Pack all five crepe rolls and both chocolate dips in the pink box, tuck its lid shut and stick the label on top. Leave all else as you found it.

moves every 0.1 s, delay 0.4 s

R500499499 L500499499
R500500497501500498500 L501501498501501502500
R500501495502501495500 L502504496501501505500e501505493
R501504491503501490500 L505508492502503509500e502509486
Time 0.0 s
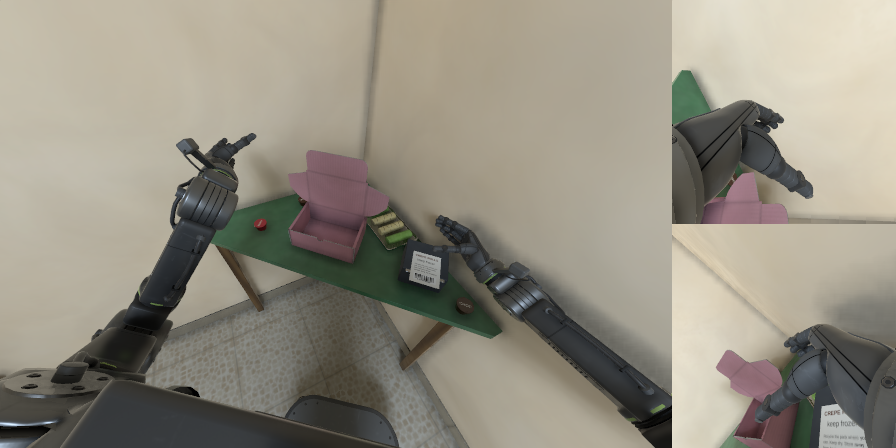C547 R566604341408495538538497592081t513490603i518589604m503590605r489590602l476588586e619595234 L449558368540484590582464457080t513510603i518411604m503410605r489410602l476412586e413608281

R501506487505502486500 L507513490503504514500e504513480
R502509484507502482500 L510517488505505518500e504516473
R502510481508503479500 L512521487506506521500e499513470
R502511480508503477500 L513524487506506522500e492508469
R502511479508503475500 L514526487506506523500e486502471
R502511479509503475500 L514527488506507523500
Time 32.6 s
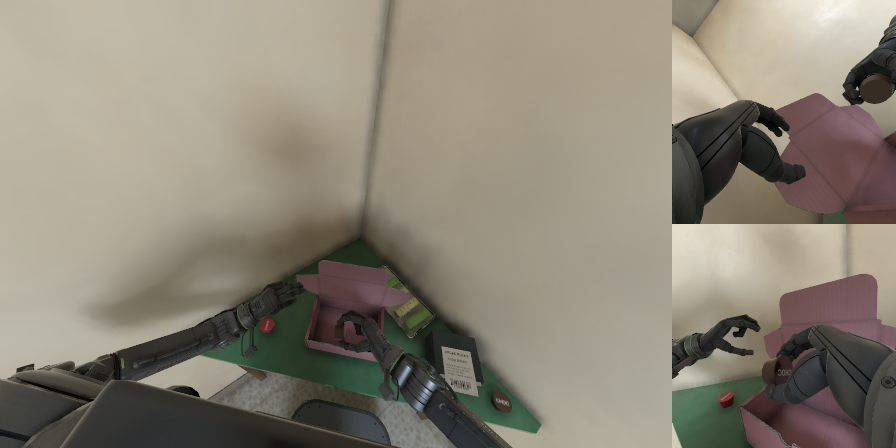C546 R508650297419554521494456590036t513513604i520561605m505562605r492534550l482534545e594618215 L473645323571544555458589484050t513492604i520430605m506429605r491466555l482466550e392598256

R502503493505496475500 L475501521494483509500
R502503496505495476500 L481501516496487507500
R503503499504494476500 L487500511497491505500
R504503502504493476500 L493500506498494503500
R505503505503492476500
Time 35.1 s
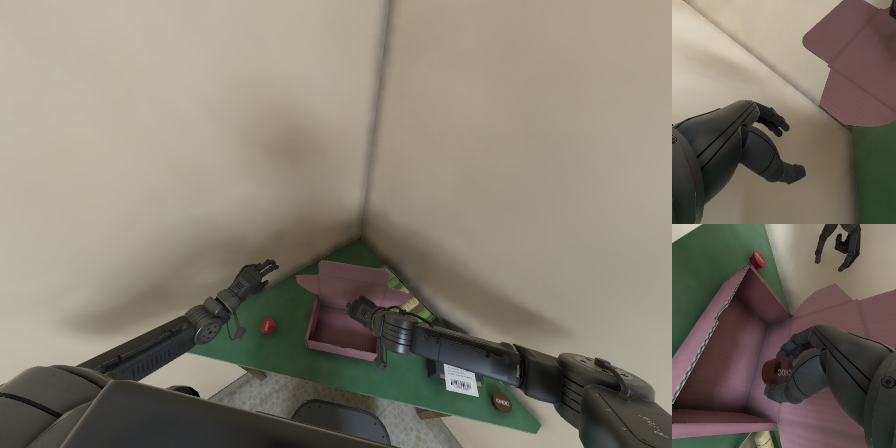C547 R522664314519593531414500552036t513513605i520561605m505562605r492534550l482534545e601604261 L454646337536564568452575455050t513492604i520430605m506429605r492466555l482467550e390597246

hold
L502499499
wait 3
R501510499 L500499499
R502522500
R502536502
R503545503t499506499
R503546503
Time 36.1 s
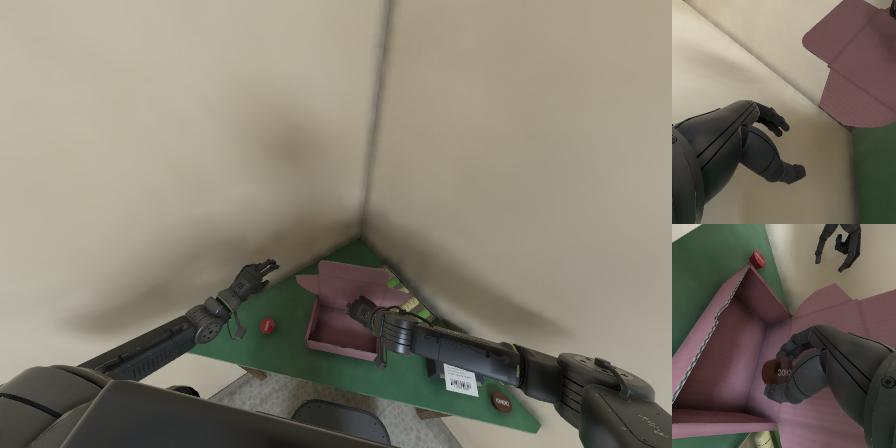C547 R522664314519593531414500552036t513513605i520561605m505562605r492534550l482534545e601604261 L454646338536564568452575455050t513492604i520430605m506429605r492466555l482467550e391597246

R503542502
R502531501e488509500
R502521501
R501511500
hold
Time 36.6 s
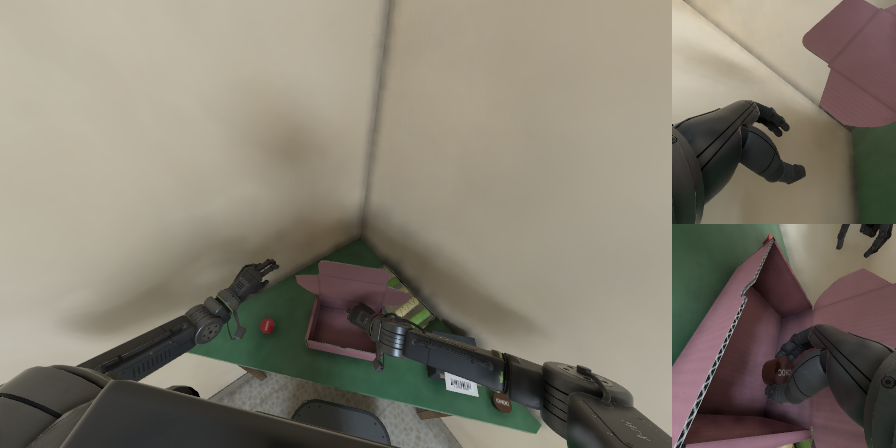C547 R523680315518593531414500552036t512513604i520561605m505562605r492534550l482534545e596609259 L454646338536564568452575455050t513492604i520430605m506429605r492466555l482467550e391597246

hold
hold
hold
Rt500503500i500499500m500498500
Rt500499500i500499500m500499500
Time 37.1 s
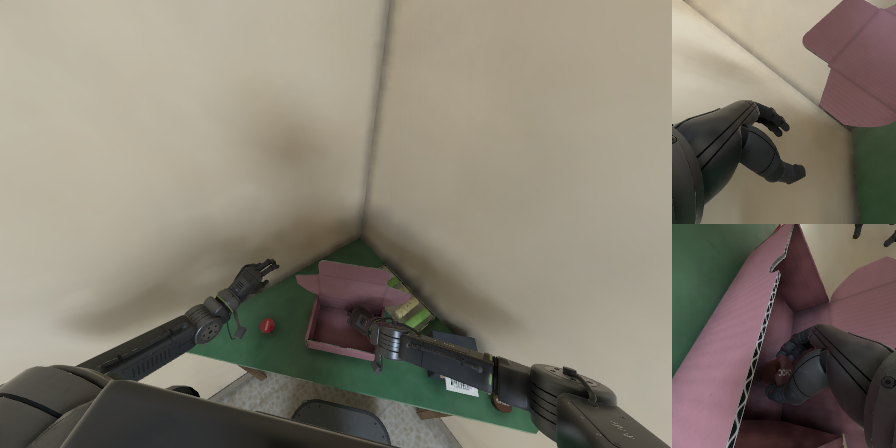C547 R523686316518593531414500552036t512513604i520561605m505562605r492534550l482534545e594611259 L454646338536564568452575455050t513492604i520430605m506429605r492466555l482467550e391597246

R501498499i500501500m500501500
Rt500498500i500502500m500502500
R501497499t500498500i500503500m500503500
R500496499t500497500i500503500m500503500
R500492498t500493500i500510500m500508500r500500502l500500501
R499486497t500495500r500499502l500499502
R499476497m500506500r500498503l500498503
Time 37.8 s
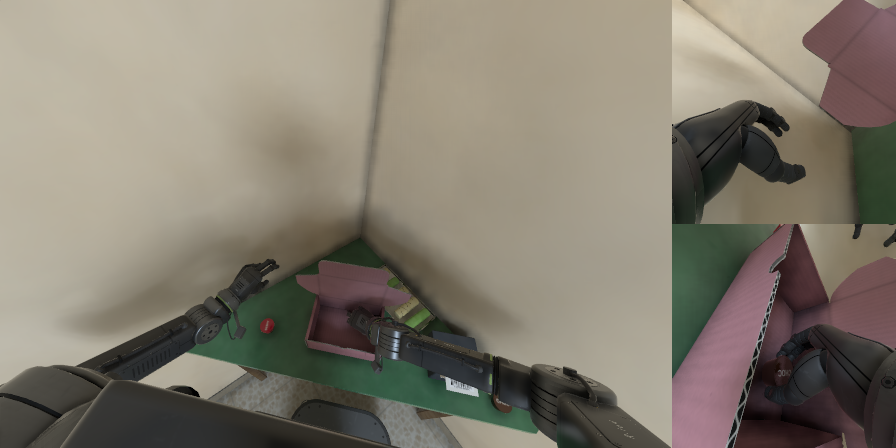C547 R523685316518593531414500552040t512511604i520562605m505564605r492534550l482534545e594610259 L454646338536564568452575455050t513492604i520430605m506429605r492466555l482467550e391597246

R499467496r500499503
R499458494r500500502l500500501
R503454489502502501500l500500501
R512455478504506503500r500500501
R525461467506511504500r500500501l500500501
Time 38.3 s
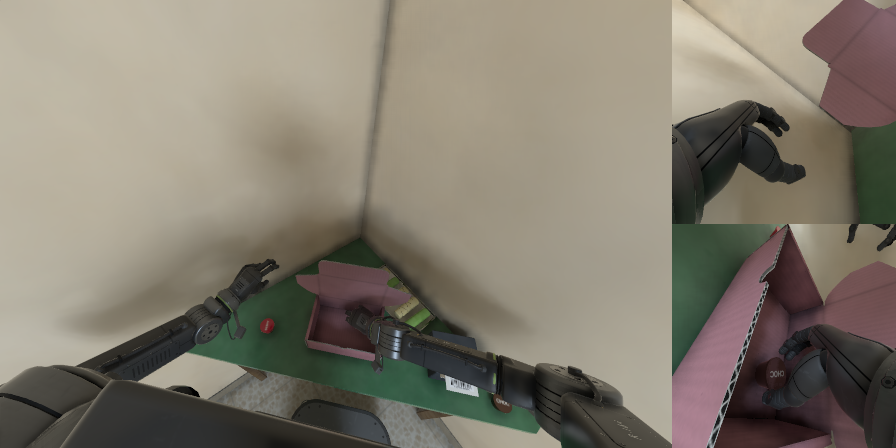C547 R523680315518593531414500552055t512505604i520572605m505572605r492533553l482532548e597609260 L454646338536564568452575455050t513492604i520430605m506429605r492466555l482467550e391597246

R539473458506513505500e537488450
R549484455505513506500r500501501l500501501
R556492455502511505500
R559497456499509504500
R560498458497507503500
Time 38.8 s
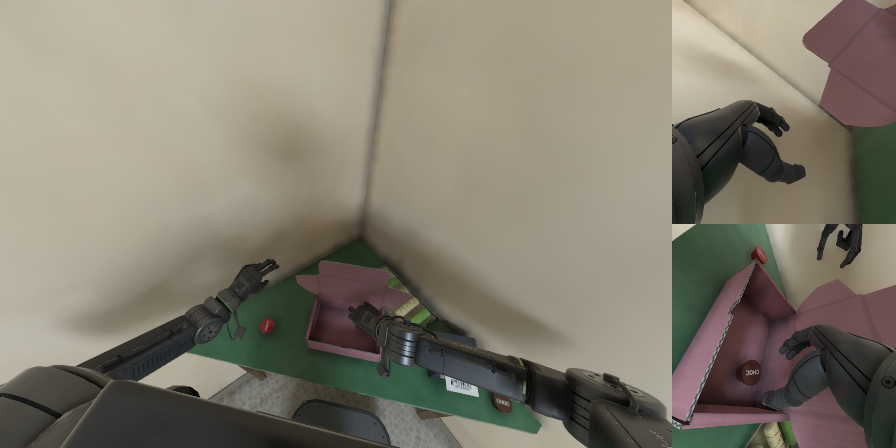C547 R527664308518593533418495557055t512505604i520573605m505573605r492533555l482532549e607605250 L454646337536564568452575455050t513492604i520430605m506429605r492466555l482467550e391597246

R561498459495505503500
R562498461494504502500
R562498462493503502500
R563498464492503501500
R563498465492502501500
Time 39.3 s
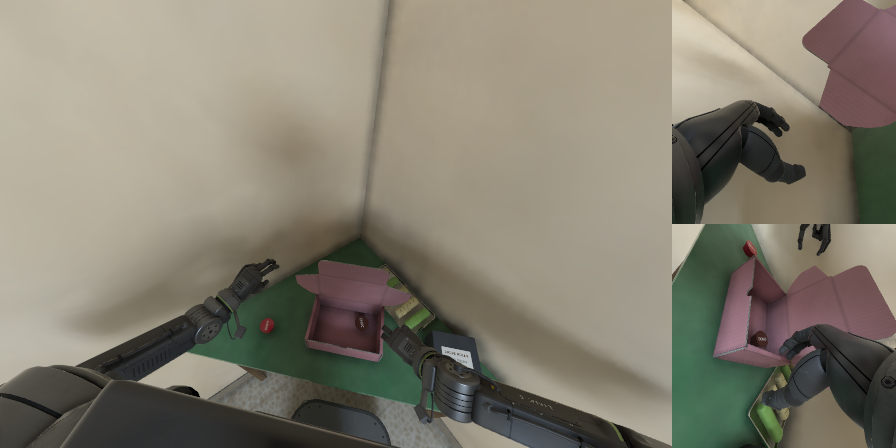C546 R548661291517593532427490568055t512505604i520573605m505573605r492534555l482533550e622591230 L454646338536564568452575455050t513492604i520430605m506429605r492466555l482467550e390597246

R564499467492501500500
R565501469491500499500
R566504472491500497500
R566508475491499495500
R566515480491498493500
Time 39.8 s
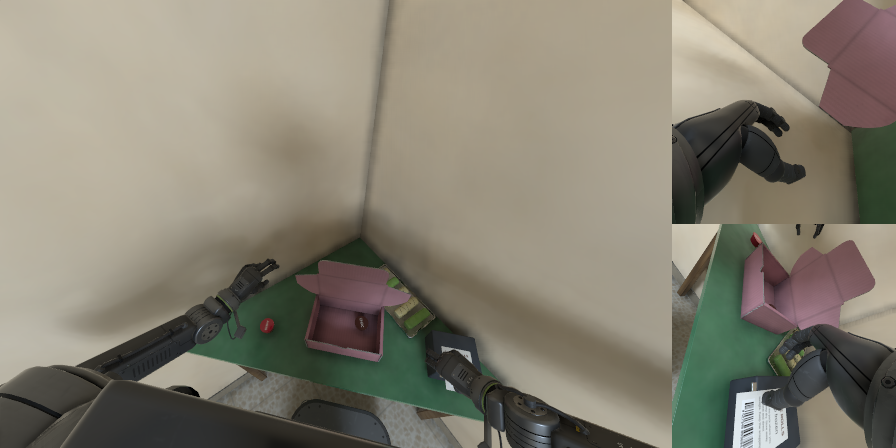C546 R573660277515596522431494572055t512505604i520573605m505573605r492534555l482533550e631568219 L454646338536564568452575455050t513492604i520430605m506429605r492466555l482467550e390597247

R562523485492496491500
R551531492493496491500
R536536497496496491500
R521533499
R510526499498498496500
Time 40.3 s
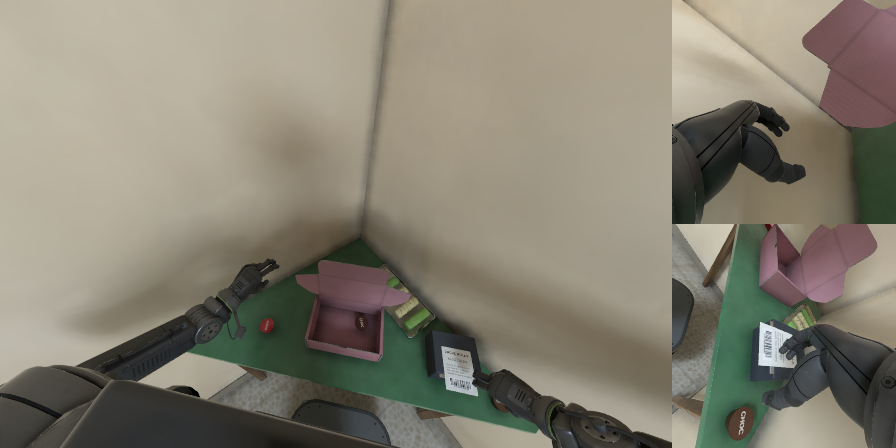C546 R599663267520597511430506571055t512505604i520573605m505573605r492534555l482533550e632556216 L454646338536564568452575455050t513492604i520430605m506429605r492466555l482467550e390597247

R503515498499499498500
hold
hold
hold
R500500500
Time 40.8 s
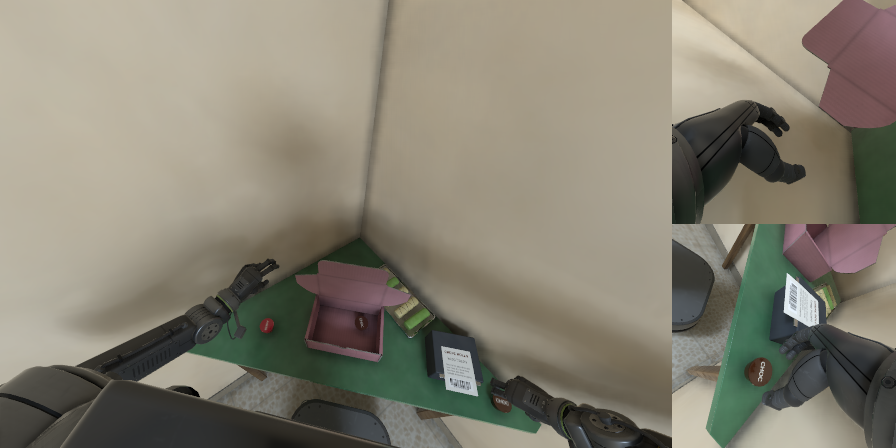C546 R611676266528596507427516567055t512505604i520573605m505573605r492534555l482533550e631564218 L454646338536564568452575455050t513492604i520430605m506429605r492466555l482467550e390597246

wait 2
R500507500
R500514500
R499520499
R500522499
R499519499
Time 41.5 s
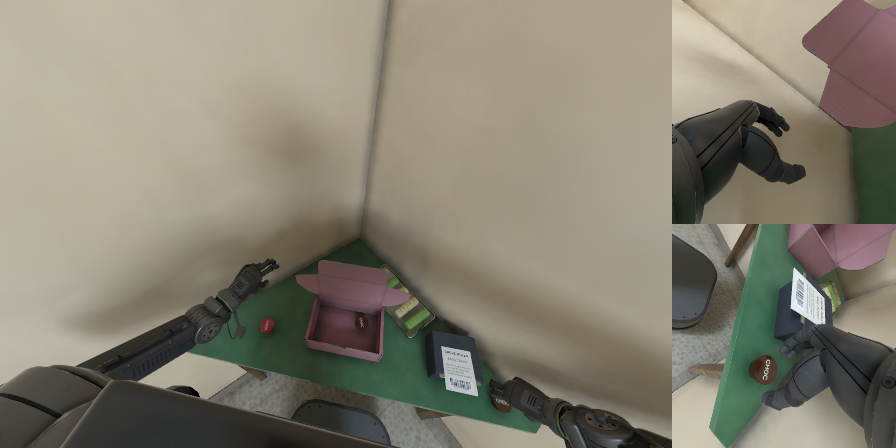C546 R612677266529596507427517567055t512505604i520573605m505573605r492534555l482533550e631565218 L454646338536564568452575455050t513492604i520430605m506429605r492466555l482467550e390597247

R500515499
hold
hold
R499501499
hold
